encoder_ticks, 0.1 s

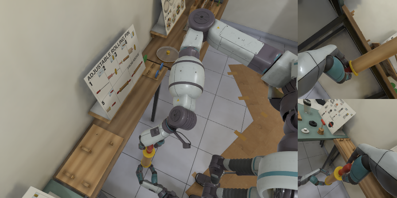R joints 117 21 -108 126 43 -69 84, 525 149 944, 2 -2 -100, 83 56 1, 22, tips 22 28 154, 22 88 155, 9 54 88. L joints 8 31 -29 90 39 31 75, 528 159 643, 57 -82 3, -82 -57 2, 18, tips 21 -38 153, 29 -74 155, 6 -78 155. Torso joints 470. Base. Camera 447 449 1804, 19 -52 -83, -91 -42 6
3376,2282,825,3485,2540,1269,3004,22,22,28,154,22,88,155,9,54,88,2136,2395,1721,3072,2491,2401,2898,18,21,-38,153,29,-74,155,6,-78,155,470,0,0,2048

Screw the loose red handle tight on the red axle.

3421,2325,786,3458,2626,1512,2723,22,21,28,154,22,87,155,9,54,90,2135,2396,1723,3076,2492,2399,2896,3,25,-64,144,29,-58,149,6,-69,151,469,0,0,2048
